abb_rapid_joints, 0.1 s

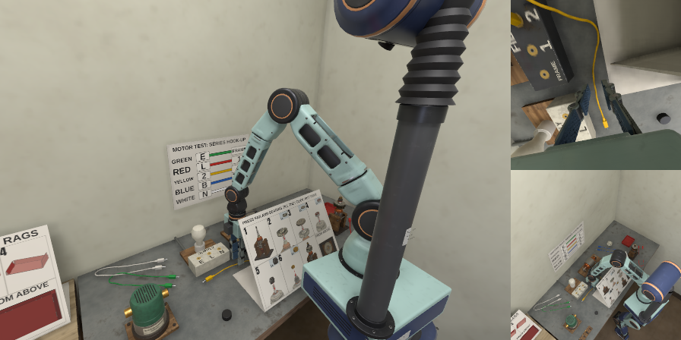R joints -29 41 2 114 -3 25 111, 409 223 43, 0 0 -100, -98 -21 0, 29. Torso joints 406. Base. Camera -271 501 671, 84 -43 -34, -45 -89 2
MoveAbsJ [-28.7,41.4,2.0,114.2,-3.3,24.5,111.2], vmax, fine, tool0;
g_MoveTo 28.6;
Set_torso [406.1];
Set_base [0.0,0.0,0.0];

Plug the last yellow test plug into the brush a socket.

MoveAbsJ [-24.7,37.5,5.3,112.2,-2.8,31.5,109.7], vmax, fine, tool0;
Set_torso [405.0];
Set_base [-0.1,-0.2,0.0];
